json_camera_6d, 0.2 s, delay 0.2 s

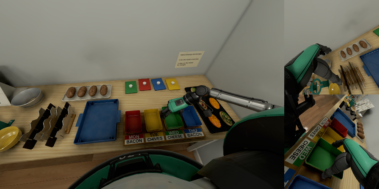R 178 128 572, -1 64 77, -99 8 -7, 94, tips 14 -9 124, 24 101 126, 6 99 125, -10 42 56, -22 42 51. L -483 -131 269, 0 64 77, 21 75 -63, 96, tips 15 12 123, 21 -106 124, 4 -106 125, -13 -107 122, -28 -104 102. Base. Head -12 50. Camera 610, 0 -64 -77
{"right": {"position": [0.178, 0.128, 0.572], "rotation": [0.106, 0.764, -0.637, -0.994, 0.077, -0.072], "gripper": 0.094, "thumb": [0.014, -0.009, 0.124], "index": [0.024, 0.101, 0.126], "middle": [0.006, 0.099, 0.125], "ring": [-0.010, 0.042, 0.056], "little": [-0.022, 0.042, 0.051]}, "left": {"position": [-0.483, -0.131, 0.269], "rotation": [0.978, -0.160, 0.132, 0.208, 0.748, -0.630], "gripper": 0.096, "thumb": [0.015, 0.012, 0.123], "index": [0.021, -0.106, 0.124], "middle": [0.004, -0.106, 0.125], "ring": [-0.013, -0.107, 0.122], "little": [-0.028, -0.104, 0.102]}, "base": [0.000, 0.000, 0.000], "head": [-0.209, 0.873]}

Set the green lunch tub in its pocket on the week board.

{"right": {"position": [0.178, 0.132, 0.579], "rotation": [0.106, 0.764, -0.636, -0.994, 0.077, -0.073], "gripper": 0.079, "thumb": [0.015, 0.007, 0.127], "index": [0.023, 0.093, 0.127], "middle": [0.006, 0.091, 0.126], "ring": [-0.010, 0.042, 0.057], "little": [-0.022, 0.042, 0.051]}, "left": {"position": [-0.483, -0.131, 0.269], "rotation": [0.978, -0.160, 0.132, 0.208, 0.748, -0.630], "gripper": 0.096, "thumb": [0.015, 0.012, 0.123], "index": [0.021, -0.106, 0.124], "middle": [0.004, -0.106, 0.125], "ring": [-0.013, -0.107, 0.122], "little": [-0.028, -0.104, 0.102]}, "base": [0.000, 0.000, 0.000], "head": [-0.208, 0.873]}
